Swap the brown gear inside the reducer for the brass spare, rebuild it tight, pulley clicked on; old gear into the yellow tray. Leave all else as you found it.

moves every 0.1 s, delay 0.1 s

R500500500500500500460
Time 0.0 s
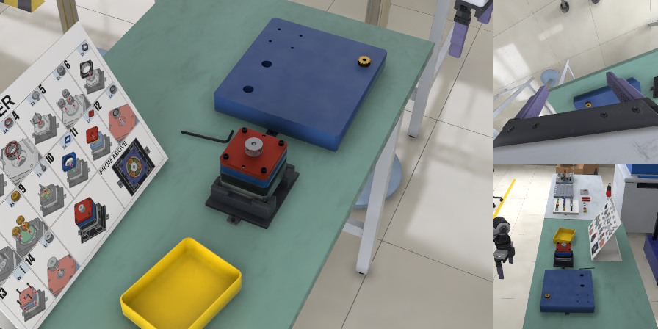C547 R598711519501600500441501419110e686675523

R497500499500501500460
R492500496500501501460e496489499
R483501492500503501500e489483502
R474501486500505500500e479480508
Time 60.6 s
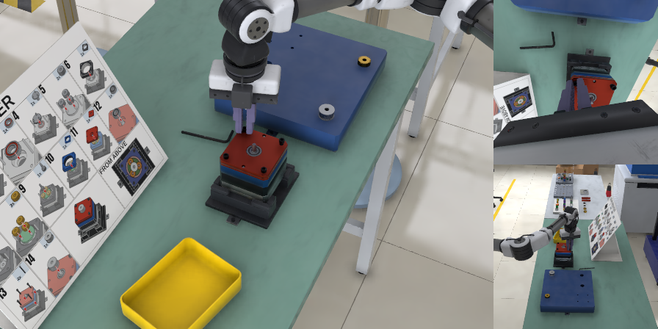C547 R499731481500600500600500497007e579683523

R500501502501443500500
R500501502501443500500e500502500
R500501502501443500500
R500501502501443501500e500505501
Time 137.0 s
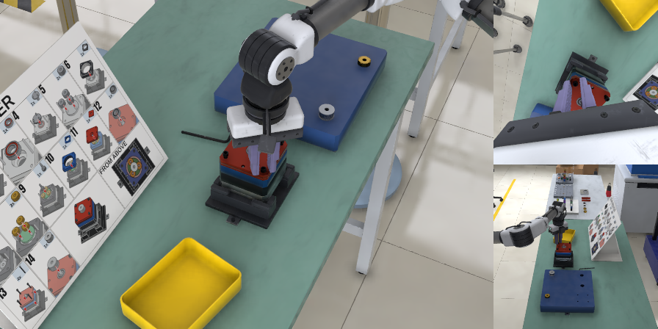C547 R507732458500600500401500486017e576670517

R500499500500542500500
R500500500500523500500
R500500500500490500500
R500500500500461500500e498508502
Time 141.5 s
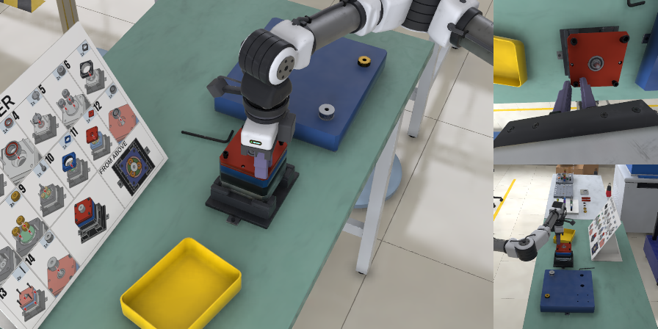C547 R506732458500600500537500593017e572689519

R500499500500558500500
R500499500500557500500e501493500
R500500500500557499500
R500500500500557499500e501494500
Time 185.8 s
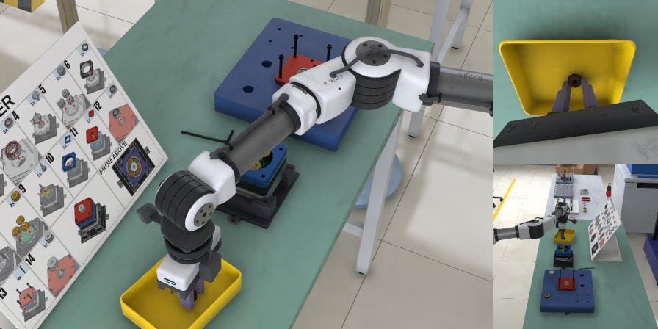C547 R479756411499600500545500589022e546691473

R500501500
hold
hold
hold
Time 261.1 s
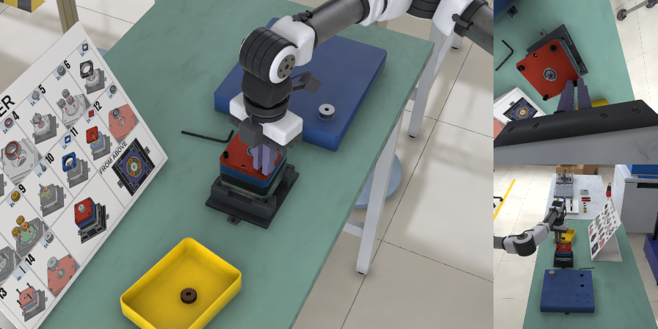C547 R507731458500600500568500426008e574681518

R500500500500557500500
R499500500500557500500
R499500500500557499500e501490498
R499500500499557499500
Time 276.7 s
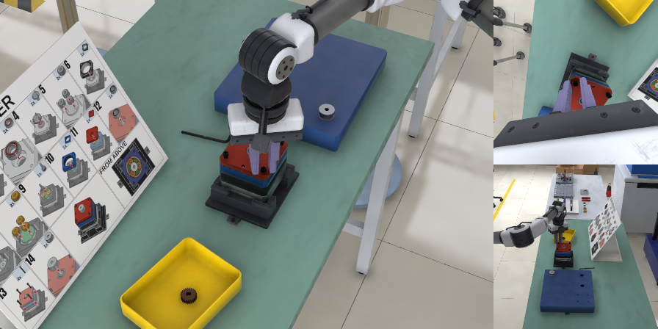C547 R507731458500600500403500477017e576671517

R500500500500443501500e498511502
R500501500500443501500
R500500500500443501500e498509501
R500500500501443500500
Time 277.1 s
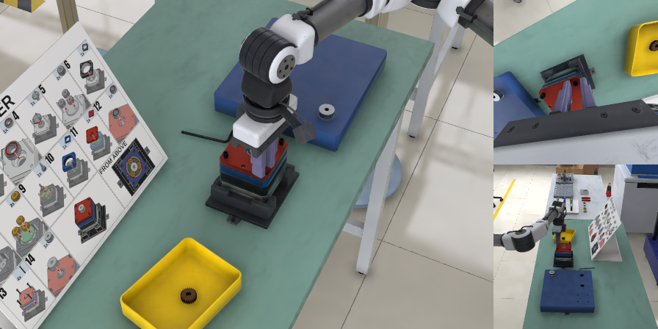C547 R507731458500600500450499413017e575676518

R500500500501442500500e498507500
R500501500500442500500
R500500500500443500500e499508501
R500500500500443501500
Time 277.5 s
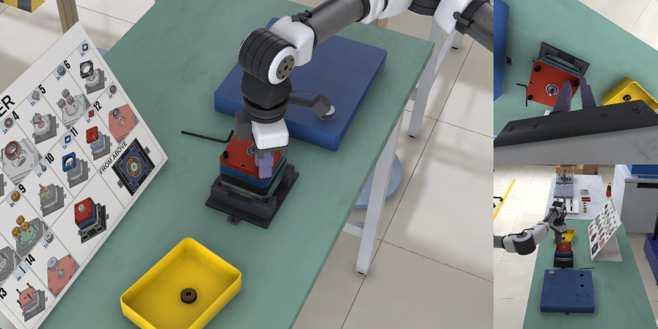C547 R507731458500600500540500408017e574681518

R500500500500443501500e498507500
R500501500501443500500
R500500500501443500500e498505499
R500500500500443500500
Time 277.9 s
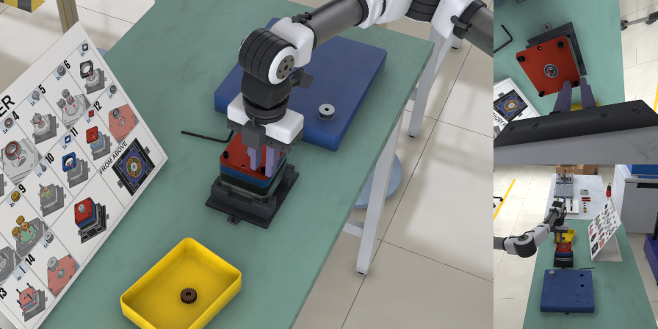C547 R507731457500600500590500457017e573683519

R500500501500443501500e500506501
R500500500500442501500
R500500500500442501500e499505500
R500500499500443500500
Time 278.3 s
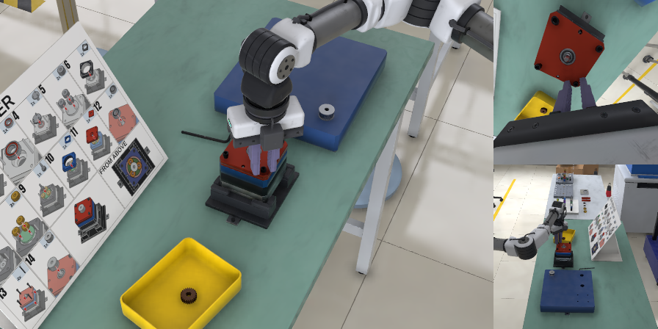C547 R507731458500600500593500537017e573686519

R500500500500443500500e498505499
R500500500500443500500
R500500500500443501500e500502500
R500501500500443501500
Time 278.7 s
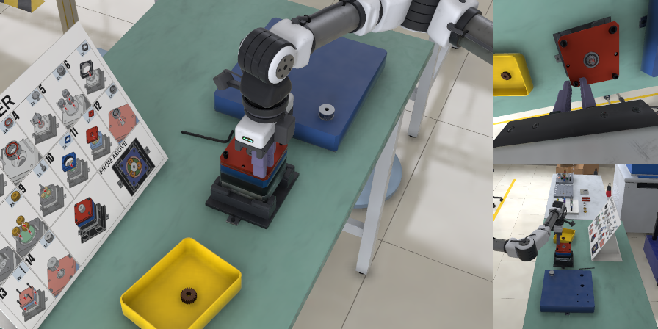C547 R506731458500600500537500593017e572689518

R500500500500443501500
R500500500500445500483e500503500
R500500500500457500500
R500500500500476500500
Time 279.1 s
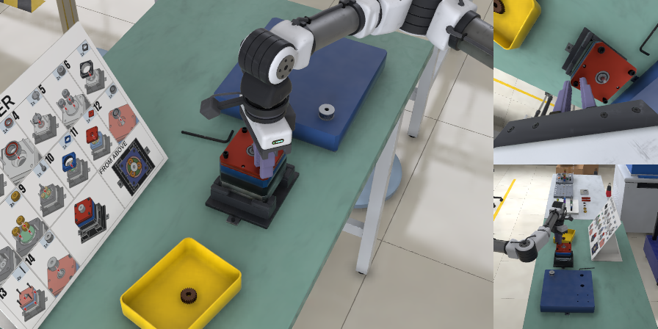C547 R506731458500600500460500592017e572690518

R500500500500510500500
R500500500500539500500e501497501
R500500500500554500500
R500500500500557500500e500495500
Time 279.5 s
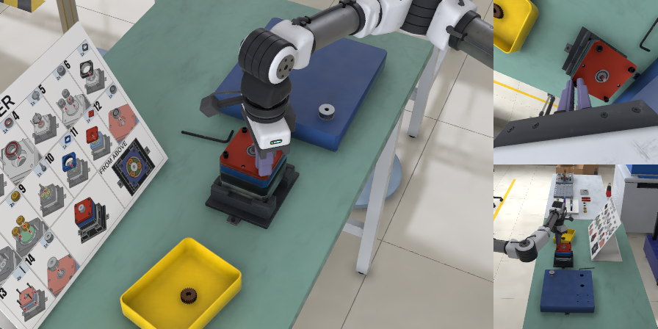C547 R507731457500600500482500598007e572690518

R500500500500557499500
R500500500500557499500e501493500
R500500500500557499500
R500500500500557500500e501493500
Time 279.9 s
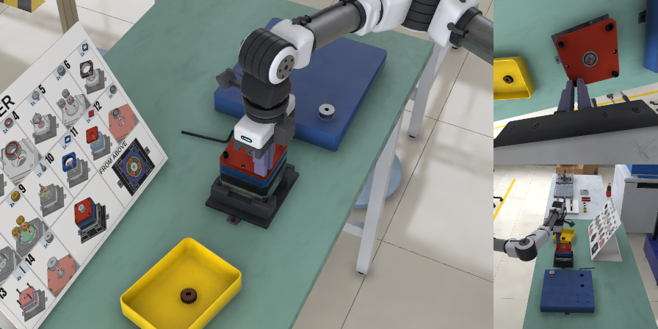C547 R507731458500600500568500574007e572688519

R500500500500557500500
R500500500500558499500e501493500
R500500500500558499500
R500500500500557499500e502491500
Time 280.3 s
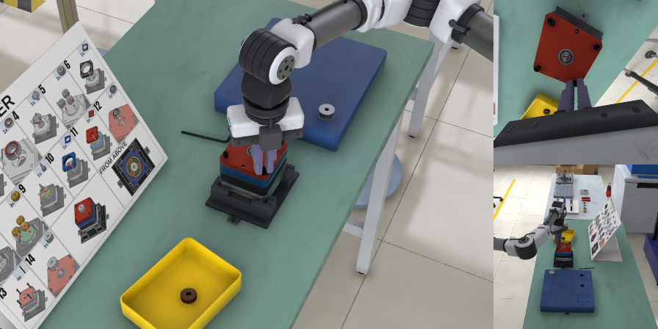C547 R507731458500600500599500511007e573686519

R500500500500557500500
R500500500500557500500
R500500500500557500500e501494500
R500500500500557499500e501490499
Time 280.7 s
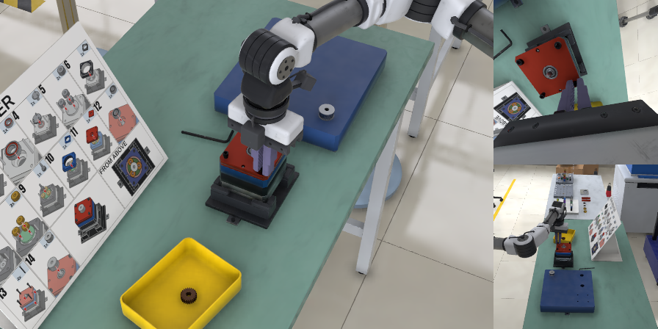C547 R507731458500600500569500428007e573683519

R500500500499557499500
R500500500500557500500e501492499
R500500500500557500500e502489499
R500500500500557500500
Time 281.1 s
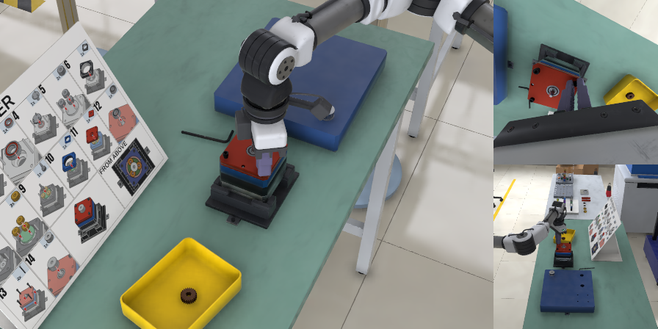C547 R507731458500600500505500400007e574680518

R500500500499557500500e502490499
R500500500499557500500
R500500500499557500500e502488498
R500500500500557499500
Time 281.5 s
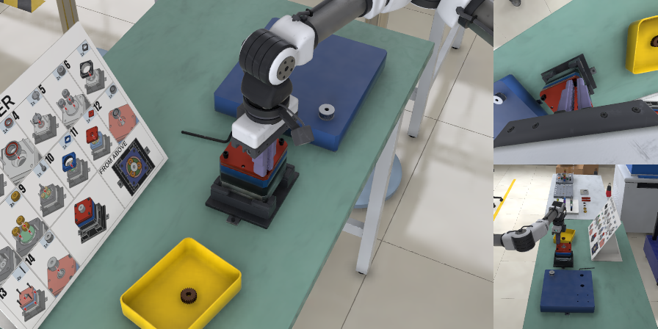C547 R507731458500600500430500428007e575676518

R500500500500557499500
R500499499500557500500e502487497
R500499499500557500500
R500499499500555500510e503486497
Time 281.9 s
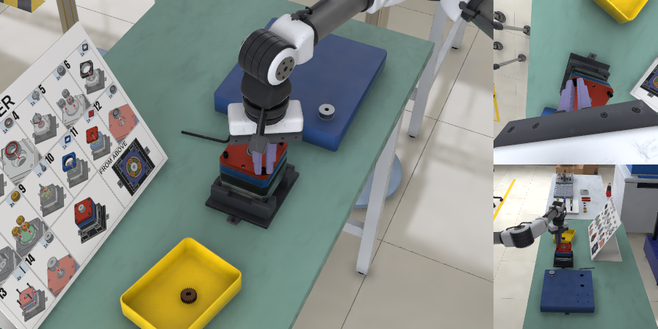C547 R507731458500600500400500502007e575671517

R500499500500542500500
R500499500500527500500
R500499499500513500500
R499500500500505500500
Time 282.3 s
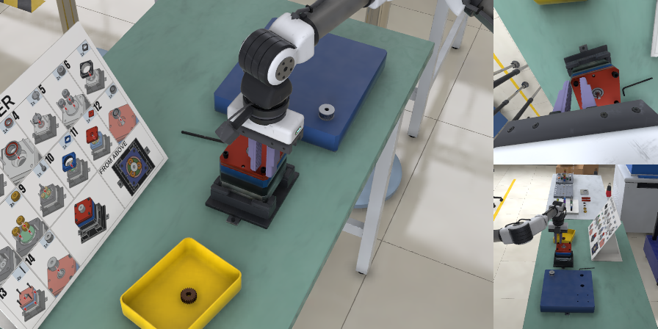C547 R507731457500600500415500553017e576667516

hold
hold
hold
hold
R501500500500477500500e500504502
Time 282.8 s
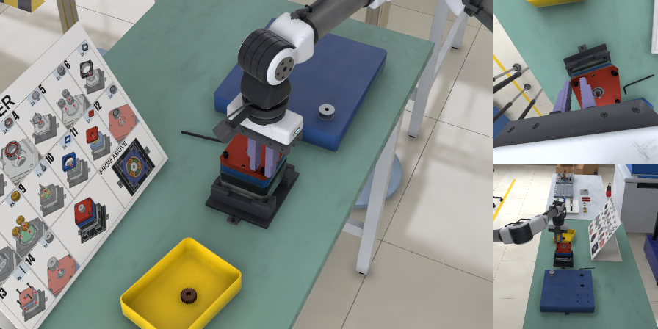C547 R506731458500600500416500554017e576667516

R501500500500454500500
R500500500500443500500e499512504
R500501500500443501500
R500500500500443501500e499511503
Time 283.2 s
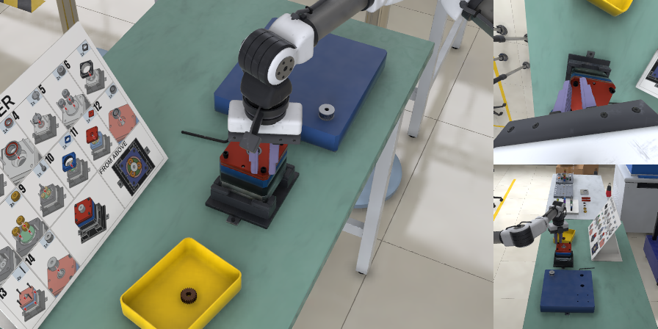C547 R506731458500600500400500495017e576670517

R500500500500443500500
R499500500500443500500e497510501
R500501500500443500500
R500500500501443501500
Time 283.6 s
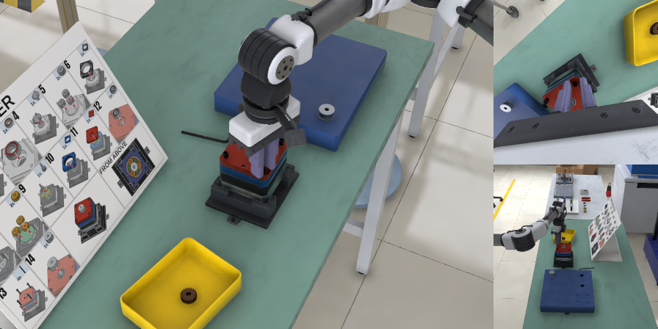C547 R506731457500600499435500424017e575675518

R501500500501443500500e499508501
R500500500500443500500
R500500500500443500500e499508501
R500501500500443501500
